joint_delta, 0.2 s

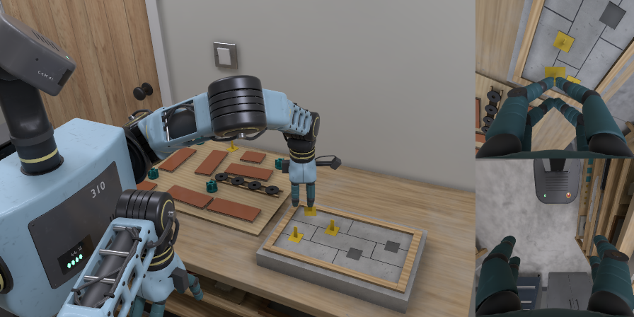R joints 91 23 -80 128 98 -98 15, 284 -21 212, 0 0 -100, 0 100 0, 112, tips 19 -66 131, 19 66 131, -19 66 131, -19 -66 131. L joints 121 -11 120 118 -110 -55 21, 328 478 125, -1 4 -100, 41 -91 -4, 0, tips 19 7 131, 19 -7 131, -19 -7 130, -19 4 130. Torso joints 747. Base. Camera 676 -406 832, -44 73 -52, 88 47 -7

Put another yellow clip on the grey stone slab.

L488466540410477488504501t500490495i500516491m500514493r500485492 B500500500
